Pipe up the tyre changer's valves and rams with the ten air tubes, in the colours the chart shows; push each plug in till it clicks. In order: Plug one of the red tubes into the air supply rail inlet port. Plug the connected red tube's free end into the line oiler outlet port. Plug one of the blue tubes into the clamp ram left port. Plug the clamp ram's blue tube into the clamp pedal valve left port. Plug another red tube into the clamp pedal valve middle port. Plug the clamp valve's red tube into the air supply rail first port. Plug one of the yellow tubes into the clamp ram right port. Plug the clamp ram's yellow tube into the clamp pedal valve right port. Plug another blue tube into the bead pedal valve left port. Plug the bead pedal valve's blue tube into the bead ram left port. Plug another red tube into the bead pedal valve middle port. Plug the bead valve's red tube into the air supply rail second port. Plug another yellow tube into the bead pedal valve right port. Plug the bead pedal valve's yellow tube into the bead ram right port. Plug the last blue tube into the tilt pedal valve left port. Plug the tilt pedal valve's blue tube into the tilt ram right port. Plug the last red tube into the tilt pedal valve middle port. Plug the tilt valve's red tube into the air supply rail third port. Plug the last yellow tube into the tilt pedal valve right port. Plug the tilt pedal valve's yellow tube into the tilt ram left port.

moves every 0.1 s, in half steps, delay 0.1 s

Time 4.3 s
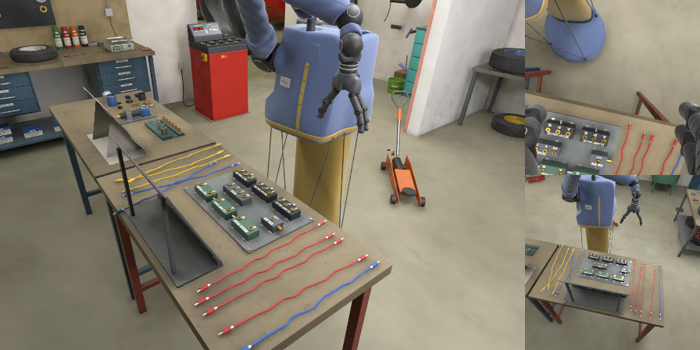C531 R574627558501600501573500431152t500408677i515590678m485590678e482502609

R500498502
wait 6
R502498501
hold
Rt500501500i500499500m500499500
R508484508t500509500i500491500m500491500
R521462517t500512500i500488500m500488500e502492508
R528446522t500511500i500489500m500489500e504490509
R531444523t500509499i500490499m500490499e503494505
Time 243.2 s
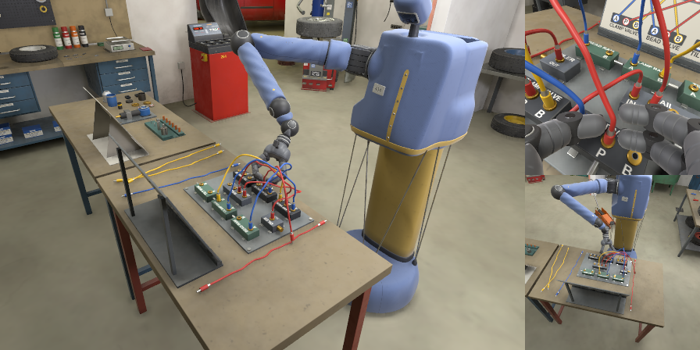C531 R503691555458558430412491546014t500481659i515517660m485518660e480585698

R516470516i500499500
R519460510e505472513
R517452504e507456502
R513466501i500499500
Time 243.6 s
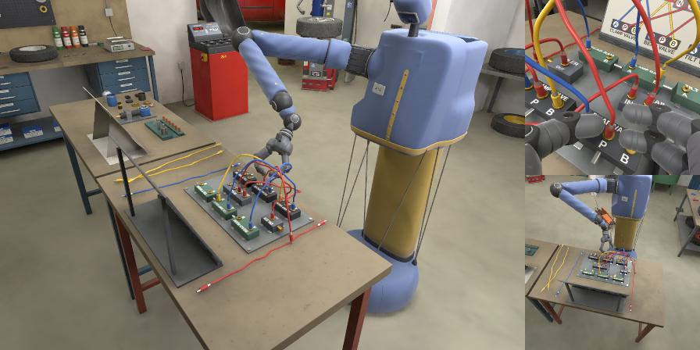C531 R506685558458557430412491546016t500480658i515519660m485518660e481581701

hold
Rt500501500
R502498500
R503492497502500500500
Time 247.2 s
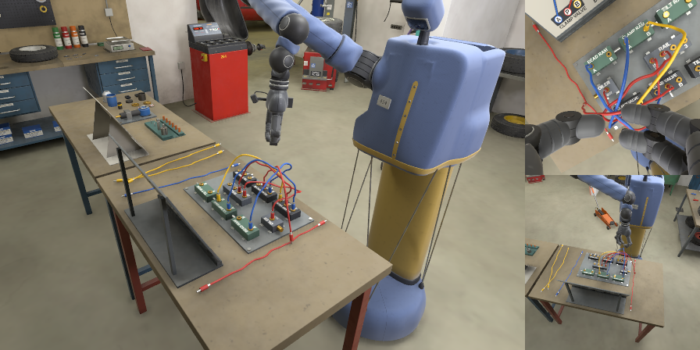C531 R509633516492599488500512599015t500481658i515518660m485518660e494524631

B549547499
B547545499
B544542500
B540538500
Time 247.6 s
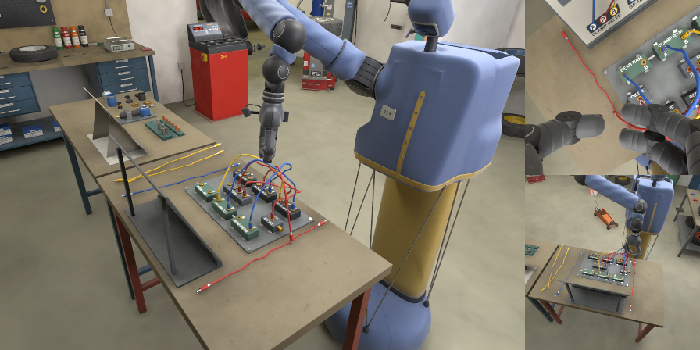C531 R504633488492599488500512599015t500481658i515518660m485518660e489524603

B536534499
B530528499
B523522500
B517516500
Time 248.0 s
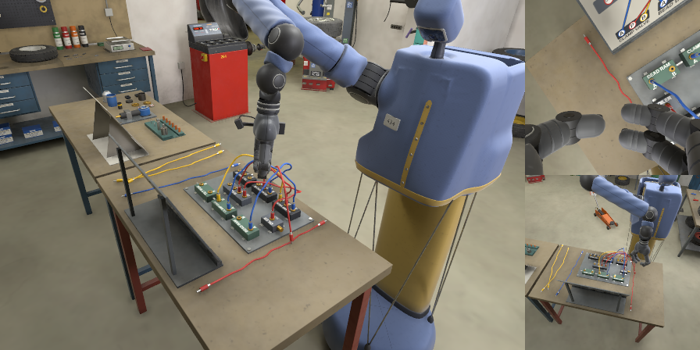C531 R500633467492599488501512599015t500481658i515518660m485518660e485524583

B510509500
hold
hold
hold
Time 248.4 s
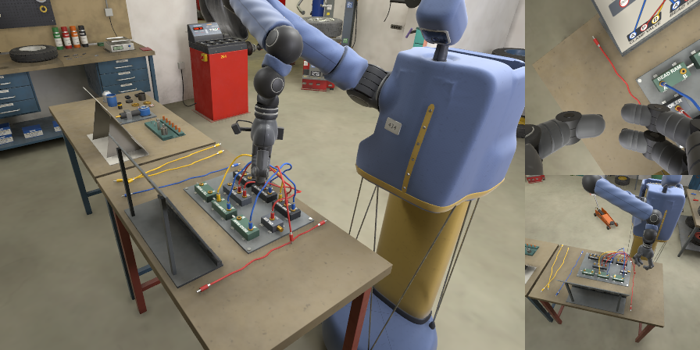C531 R499633461492599488501512599015t500481658i515518660m485518660e484524576

hold
hold
R515502502509512502500t500495501i500504500m500504500e518474473
R528508512518526506500e541446440
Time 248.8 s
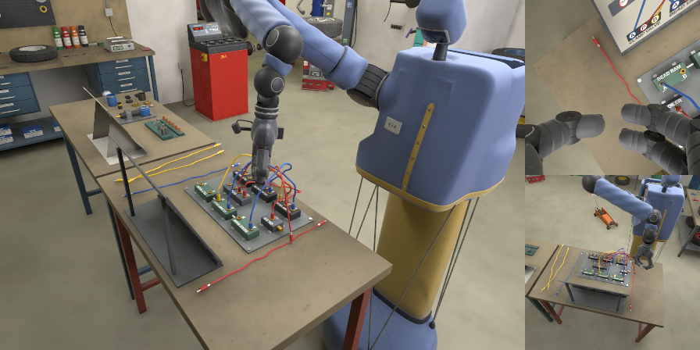C531 R499633461492599488500512599015t500481658i515518660m485518660e484524575

R545512514528536512500m500504500e552446403
R552518518534546514500e551464376
R554524519536552520500e553476359
R555530521537552524500
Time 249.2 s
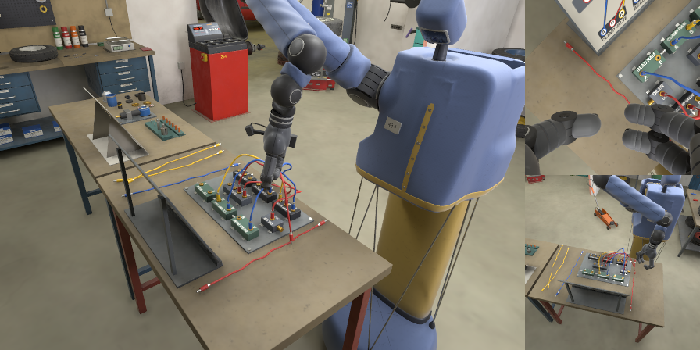C531 R506636465485598509526495597023t500476659i515522660m485522660e494514557

R551534522535548526500e562500351
R549538521532544529500e575498355
R546538519528540530500e587494363
R546546519526538531500e592504364
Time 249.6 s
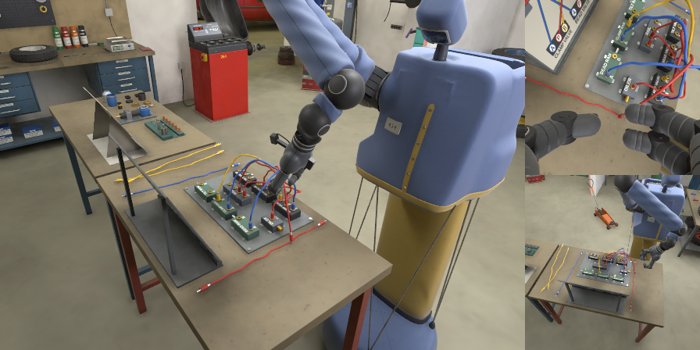C531 R516643470476589539560482578024t500476659i515522660m485522660e508511527

R544560518525536533500e587526363
R541572517523534535500e583548362
R537590516519530534500e562576369
R532610513514524530500e541598383
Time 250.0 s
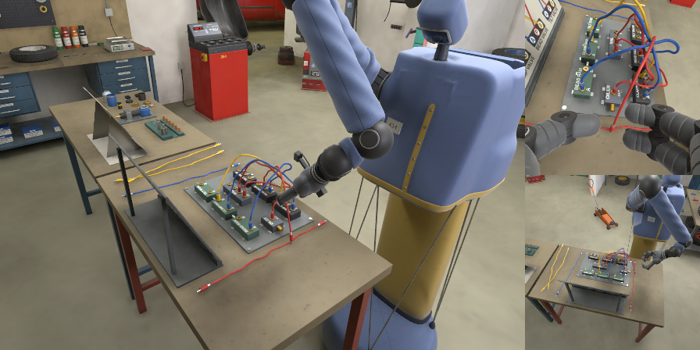C531 R525655475470573562582487555024t500476659i515522660m485522660e527516498

R521616509507516521500e540588403
R509608504503510512500e528574429
R504586501497506505500e501566456
R502568501497502503500
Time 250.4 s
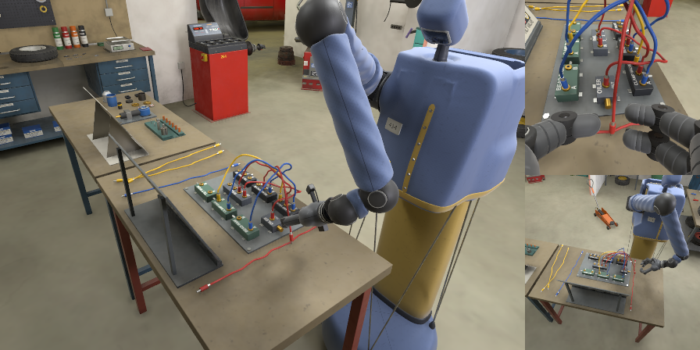C531 R529679477467562571590498543024t500476659i515522660m485522660e536534476

R500540502
hold
hold
hold
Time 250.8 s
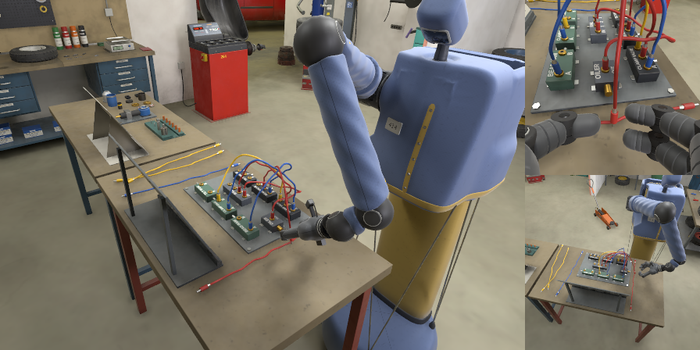C531 R529689477467562571591500542024t500476659i515522660m485522660e535542473

R497516519t500502500i500499500m500498500
R489536540
R488538542
R492528533
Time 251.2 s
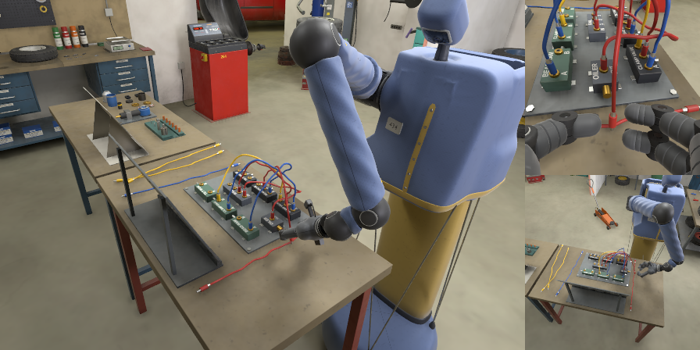C531 R528693481467562571591500542022t500477659i515522660m485521660e531545474

R499514519
hold
hold
hold
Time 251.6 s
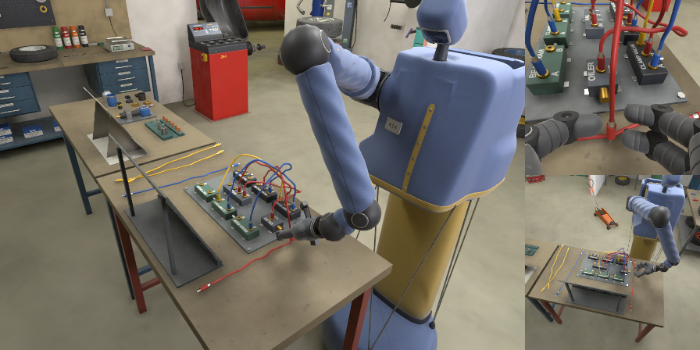C531 R526697486467563571591500542021t500478659i515521660m485521660e527547475

R498498507
R494498516
R494498518
R498498515
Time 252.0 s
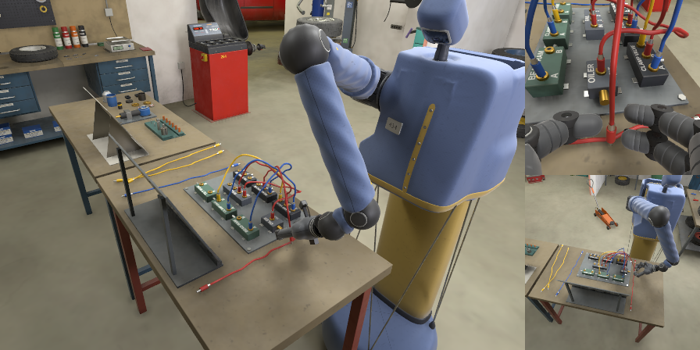C531 R526697487467563571591500542021t500478659i515521660m485521660e526547476

R500498508
R500498502
hold
hold
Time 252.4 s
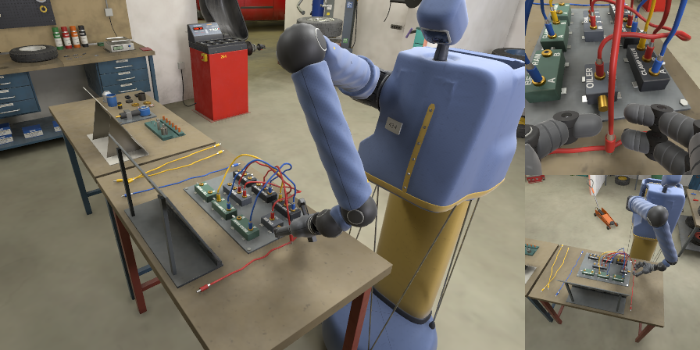C531 R525697489467563571591500542021t500478659i515521660m485521660e525547477

R502500501t500504500i500496500m500496500
Ri500495500m500495500
Rt500504500i500495500m500495500
Rt500504500i500495500m500495500
Ri500495500m500495500
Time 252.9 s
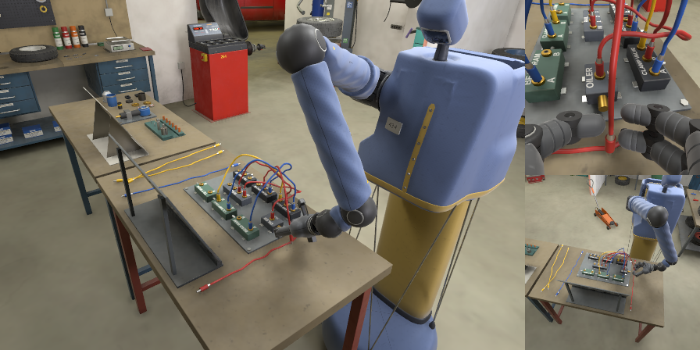C531 R525697490467563571591500542013t500481659i515517660m485517660e525547477

Rt500504500i500495500m500495500
R502496500t500504500i500495500m500495500
R502492500t500504500i500495500m500495500
R502484501t500505499i500495500m500498500e505486503
